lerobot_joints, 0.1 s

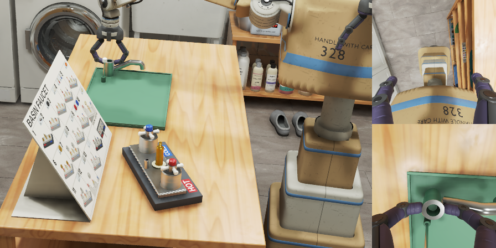R joints 48 112 -126 46 -23 57 -39, -106 -796 911, 0 0 -100, -11 99 0, 30, tips 0 -25 130, 0 22 130. L joints 166 -12 -124 82 -29 78 -62, 283 -8 1226, 0 0 -100, 0 -100 0, 126, tips 0 75 146, 0 -74 147. Torso joints 505. Base. Camera 1870 -324 1810, -87 -8 -48, -13 99 8
{"right_j1.pos": 48.4, "right_j2.pos": 111.7, "right_j3.pos": -126.4, "right_j4.pos": 46.1, "right_j5.pos": -22.9, "right_j6.pos": 56.5, "right_j7.pos": -39.1, "right_grip.pos": 23, "right_thumb_x.pos": 0.0, "right_thumb_y.pos": -24.6, "right_thumb_z.pos": 129.9, "right_index_x.pos": 0.0, "right_index_y.pos": 21.5, "right_index_z.pos": 129.9, "left_j1.pos": 166.1, "left_j2.pos": -12.1, "left_j3.pos": -124.2, "left_j4.pos": 82.2, "left_j5.pos": -28.7, "left_j6.pos": 78.1, "left_j7.pos": -61.6, "left_grip.pos": 100, "left_thumb_x.pos": 0.0, "left_thumb_y.pos": 74.6, "left_thumb_z.pos": 146.0, "left_index_x.pos": 0.0, "left_index_y.pos": -74.0, "left_index_z.pos": 146.5, "t1.pos": 504.9, "forward.pos": 0.0, "left.pos": 0.0, "turn_left.pos": 0.0}

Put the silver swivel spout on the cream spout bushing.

{"right_j1.pos": 47.9, "right_j2.pos": 112.0, "right_j3.pos": -125.8, "right_j4.pos": 46.8, "right_j5.pos": -23.1, "right_j6.pos": 56.2, "right_j7.pos": -39.1, "right_grip.pos": 12, "right_thumb_x.pos": 0.0, "right_thumb_y.pos": -5.0, "right_thumb_z.pos": 119.3, "right_index_x.pos": 0.0, "right_index_y.pos": -7.4, "right_index_z.pos": 111.4, "left_j1.pos": 166.2, "left_j2.pos": -12.1, "left_j3.pos": -124.2, "left_j4.pos": 82.2, "left_j5.pos": -28.7, "left_j6.pos": 78.1, "left_j7.pos": -61.6, "left_grip.pos": 100, "left_thumb_x.pos": 0.0, "left_thumb_y.pos": 74.6, "left_thumb_z.pos": 146.0, "left_index_x.pos": 0.0, "left_index_y.pos": -74.0, "left_index_z.pos": 146.5, "t1.pos": 504.9, "forward.pos": -0.1, "left.pos": 0.0, "turn_left.pos": 0.0}
